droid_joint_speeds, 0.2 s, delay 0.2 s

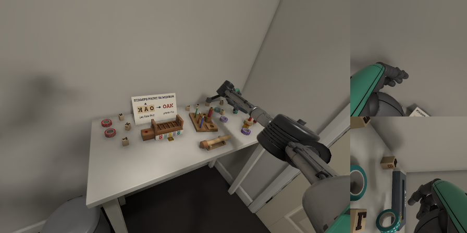R joints 89 47 -63 39 12 -65 23, 651 -684 59, -28 -66 -70, 83 -53 17, 41, tips 15 9 124, 15 85 125, 6 43 74, -10 40 66, -21 39 60. L joints 110 52 -41 134 64 -93 139, 455 80 413, 54 -78 -31, -80 -60 9, 96, tips 15 12 123, 21 -106 124, 4 -106 125, -13 -107 122, -28 -104 102. Torso joints 150. Base. Head -25 21. Camera 198 -39 386, 73 -40 -55, -41 -91 11

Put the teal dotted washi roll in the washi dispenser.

[-0.07, -0.06, -0.02, -0.13, -0.06, 0.11, 0.08, 0.57, 0.000, 0.000, 0.000, 0.000, 0.000, 0.000, 0.000, 0.000, 0.000, 0.000, 0.000, 0.000, 0.000, 0.000, 0.000, 0.00, 0.00, 0.00, 0.00, 0.00, 0.00, 0.00, 0.00, 0.000, 0.000, 0.000, 0.000, 0.000, 0.000, 0.000, 0.000, 0.000, 0.000, 0.000, 0.000, 0.000, 0.000, 0.000, 0.000, 0.000, 0.000, 0.00, 0.00, 0.00]
